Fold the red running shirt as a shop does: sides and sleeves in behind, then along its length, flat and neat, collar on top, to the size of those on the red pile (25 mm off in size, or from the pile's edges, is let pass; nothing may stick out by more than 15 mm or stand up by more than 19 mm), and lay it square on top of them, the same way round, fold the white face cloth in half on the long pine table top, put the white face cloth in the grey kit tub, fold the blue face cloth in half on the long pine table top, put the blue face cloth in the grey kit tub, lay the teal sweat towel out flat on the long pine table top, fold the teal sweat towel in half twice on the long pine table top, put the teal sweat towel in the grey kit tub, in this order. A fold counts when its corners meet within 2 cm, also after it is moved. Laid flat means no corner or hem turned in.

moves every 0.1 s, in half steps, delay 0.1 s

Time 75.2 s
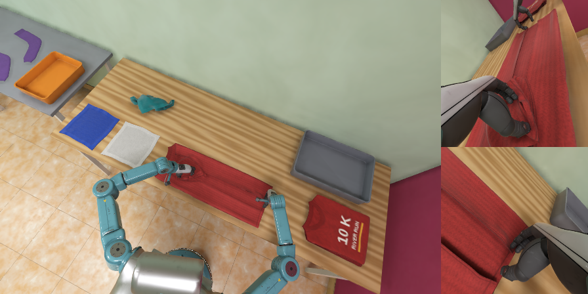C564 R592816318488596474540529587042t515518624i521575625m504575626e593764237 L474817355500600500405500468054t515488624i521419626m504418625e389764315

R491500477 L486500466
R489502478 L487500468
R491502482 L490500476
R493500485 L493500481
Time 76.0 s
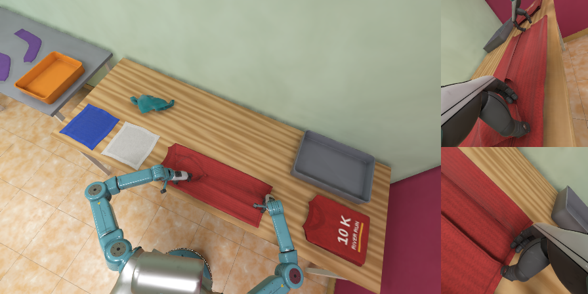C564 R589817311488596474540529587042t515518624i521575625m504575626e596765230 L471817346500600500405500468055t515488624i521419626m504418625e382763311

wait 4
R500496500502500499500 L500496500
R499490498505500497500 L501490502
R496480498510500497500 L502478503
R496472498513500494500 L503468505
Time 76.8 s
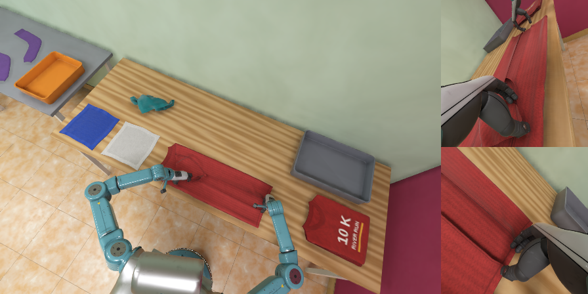C564 R589816311489596475540527587042t515518624i521575625m504575626e597765229 L471816346500600500405500468055t515488624i521419626m504418625e382763311

R496468498515500493500 L506464510
R496468498516500492500 L512468516
R496470498516500492500 L517480525
R496470498515500493500 L525490529
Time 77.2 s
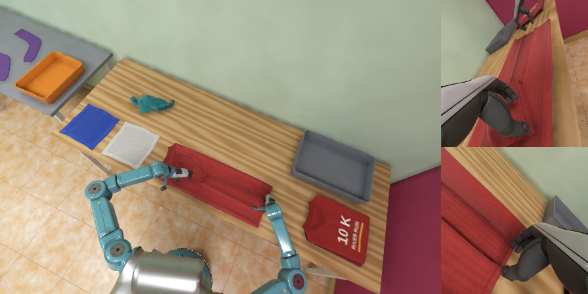C564 R588809311493599485541516590042t515518624i521575625m504575626e599764225 L472810348500600500405500468055t515488624i521419626m504418625e383761313

R495468499515500493500 L534498538
R496470498515500493500e509488480 L541500545
R496478498511500495500 L537502538
R499486498508500498500 L529504525
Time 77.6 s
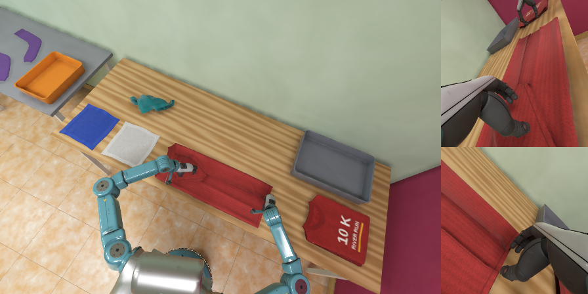C564 R587803311499600497542504591042t515518624i521575625m504575626e601762221 L479808356500600500405500468055t515488624i521419626m504418625e392762317

L519516516e521500508
L513526511
R500500500 L509532506
L505532501
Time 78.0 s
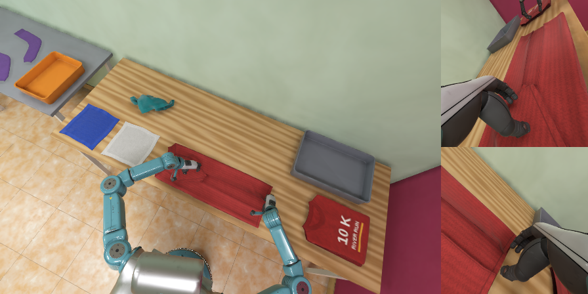C564 R587801311500600500542500591042t515518624i521575625m504575626e601762219 L484811360500600500405500468055t515488624i521419626m504418625e398763319

L503526501
L500516500
L501508497
L501502495
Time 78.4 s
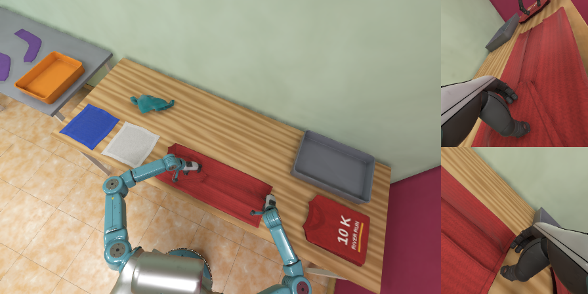C564 R587801311500600500542500591042t515518624i521575625m504575626e601762220 L484817360500600500405500468055t515488624i521419626m504418625e399765319

L503500486
L505500478
L508502474
L508502471
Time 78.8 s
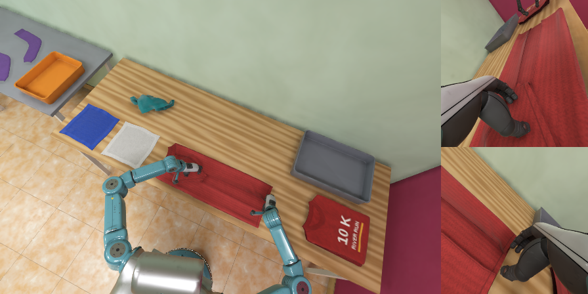C564 R587801311500600500542500591042t515518624i521575625m504575626e601762220 L485817357500600500405500468055t515488624i521419626m504418625e398765319

L509500469
L509500469
L509502469
L509502469
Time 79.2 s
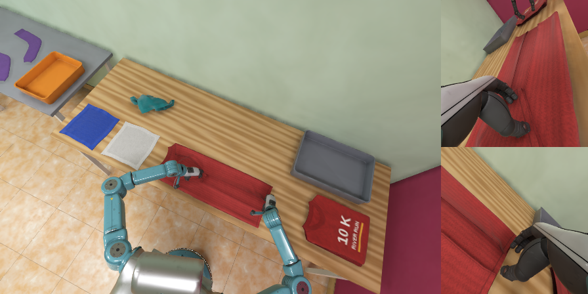C564 R587801311500600500542500591042t515518624i521575625m504575626e601762220 L487817351500600500405500468055t515488624i521419626m504418625e397766318

L510500470
L508500471
L507500473
L507500477
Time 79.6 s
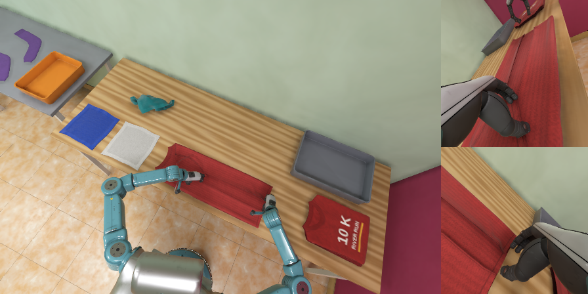C564 R587801311500600500542500591042t515518624i521575625m504575626e601762220 L489817345500600500405500468055t515488624i521419626m504418625e397766318

L506500482
L503500489
L499492494
L496484498
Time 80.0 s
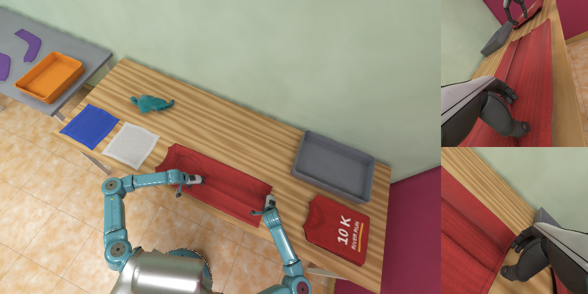C564 R587801311500600500542500591042t515518624i521575625m504575626e601762220 L490817341500600500405500468055t515488624i521419626m504418625e397767318

L495472499
L493464497
L491462496
L490462495
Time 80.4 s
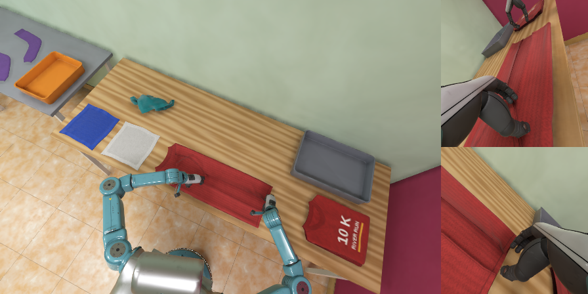C564 R587801311500600500542500591042t515518624i521575625m504575626e601762220 L489813341500600500405500468055t515488624i521419626m504418625e395765318

L492468495
L495478499
L497490499
L500496500
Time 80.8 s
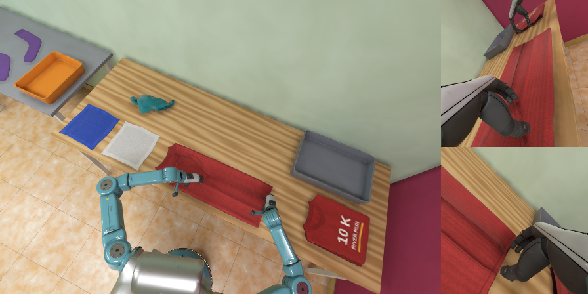C564 R587801311500600500542500591042t515518624i521575625m504575626e601762220 L487806340500600500405500468055t515488624i521419626m504418625e394762318

hold
hold
L500500500
R500494500e496506500 L500494500
R499478498e487512501 L499478498502500499500e504504491
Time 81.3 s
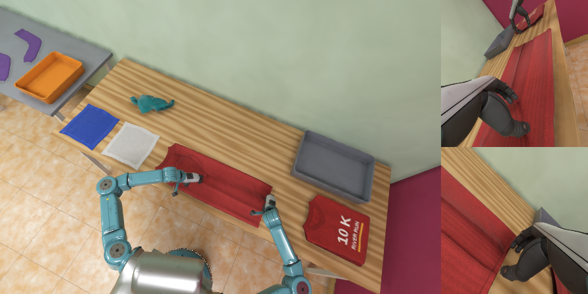C564 R587801311500600500542500591042t515518624i521575625m504575626e601762220 L487805340500600500405500468055t515488624i521419626m504418625e394762318

R497460499502500499500e478510502 L499462498e507506484
R499452498e474502504 L499454498e512500481
R500452500e473498505 L500452500e515492482
R501462502e471498506 L501462502e515494482
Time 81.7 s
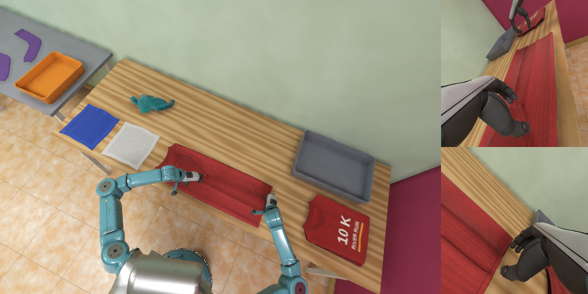C564 R587795311500600501542499591042t515518624i521575625m504575626e598763220 L487799339500600501405501468055t515488624i521419626m504418625e395762315

R501480502e472508508 L501478502e514504484
R501496502497500499500e479518508 L501496502498500501500e513514490
Le507512496
R501500502500500500500
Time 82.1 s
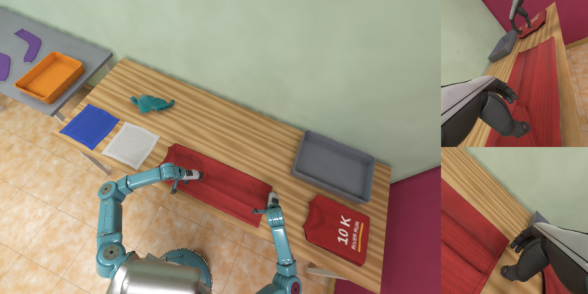C564 R587789311500600500542500591042t515518624i521575625m504575626e592764221 L487792339500600500405500468055t515488624i521419626m504418625e398762312

hold
R499498498 L499498498
hold
B504496504
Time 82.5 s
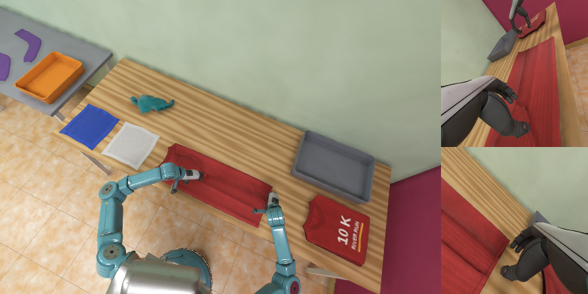C564 R587789311500600500542500591042t515518624i521575625m504575626e592765221 L487793339500600500405500468055t515488624i521419626m504418625e398763312

B511488513
B520478525
B529470535
B536463542
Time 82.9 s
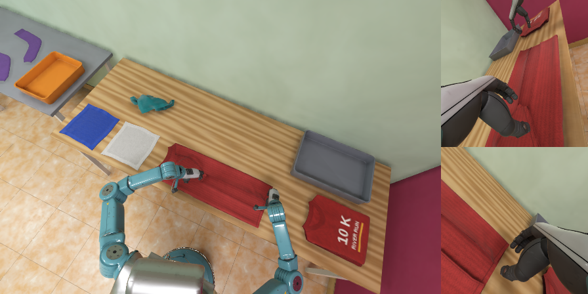C564 R589788317500600500538500592042t515518624i521575625m504575626e597765228 L488793342500600500407500464055t515488624i521419626m504418625e400763311

L501500502 B541458547
B543456550
B543457550
B541459547
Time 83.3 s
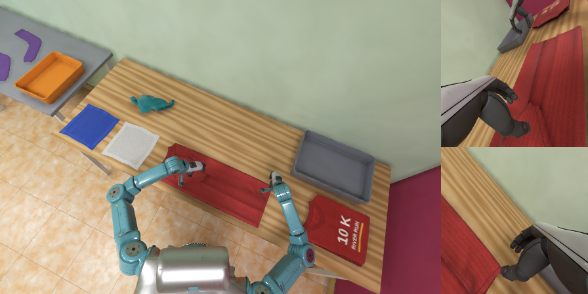C564 R595789342500600500525500597042t515518624i521575625m504575626e615765255 L491793352500600500412500452055t515488624i521419626m504418625e408763309

B536464542
B529470535
B521478526
B512487515
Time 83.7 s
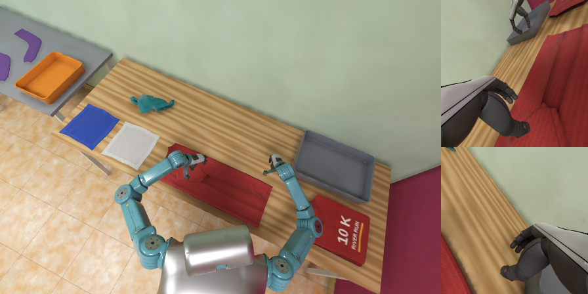C564 R597789364500600500513500599042t515518624i521575625m504575626e628765282 L493793362500600500419500442055t515488624i521419626m504418625e416763309

hold
hold
hold
hold
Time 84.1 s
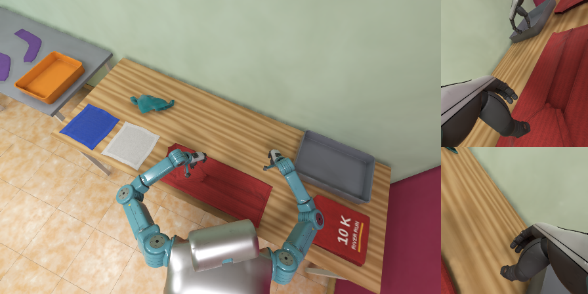C564 R597789370500600500509500600042t515518624i521575625m504575626e631765287 L493793364500600500421500439055t515488624i521419626m504418625e418763309

hold
hold
hold
R499500498500498500500t500501500i500499500m500499500 L505500497500502500500t500495500i500504500m500504500
R501502497500496500500 L509500492t500494500i500505500m500505500
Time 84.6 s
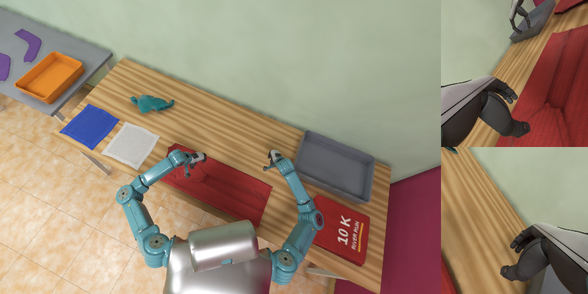C564 R597789370500600500510500600042t515518624i521575625m504575626e630765287 L493793364500600500421500439055t515488624i521419626m504418625e418763309

R500502493500494500500 L518500484500506500500i500505500m500505500
R498502489500490500500 L528500476500510500500t500499500i500501500m500500501
R499504487500486500500 L541500468500514500500t500493499i500505499m500502500
R500506484500482500500 L549502461500516500500t500499500i500502500
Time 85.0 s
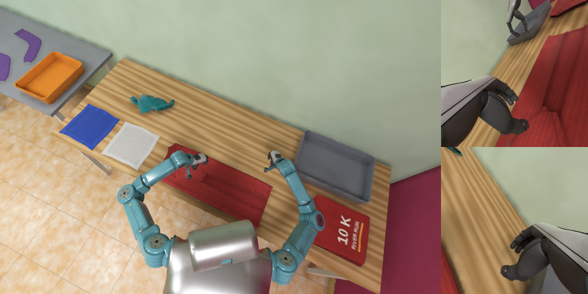C564 R597789369500600500505500600040t515519624i521574625m504574626e632765286 L497793361500600500418500442045t515483624i521424626m504423625e419763310

R499508479500478500500 L558502453500518500500t500495499i500504499m500503499
R498510478500476500500 L567504445500522500500t500501500i500499500m500502500
R499510475500474500500 L573504439500526500500m500501500
R498510473500472500500 L575504438500526500500
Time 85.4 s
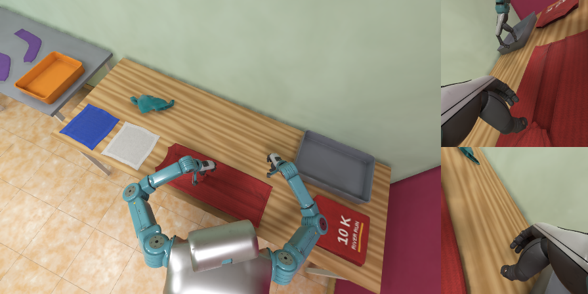C564 R596791365500600500490500599040t515519624i521574625m504574626e635765281 L509793352500600500411500454038t515479624i521427625m504425625e425766312

R498512473500470500500 L574506437500526500500
R498514473500470500500 L572508438499528498500
R498514473498470501500 L570508439499528498500
R498514473498470501500 L569508440500528500500
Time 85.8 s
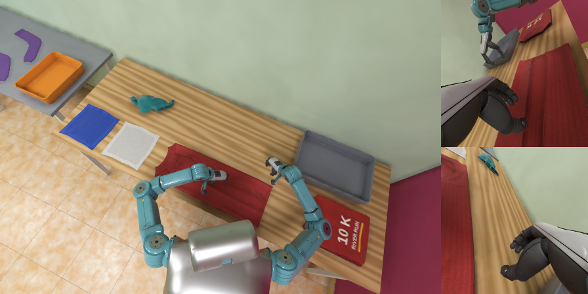C564 R596793359500600500469500595040t515519624i521574625m504574626e638765276 L524794339500600500404500472040t515480624i521425625m504425625e435769316

R499514475500472500500 L565508442500526500500
R499514475500472500500 L565510444500526500500
R497514476500472500500 L563510445500526500500
R497516476500472500500 L560510445500524500500
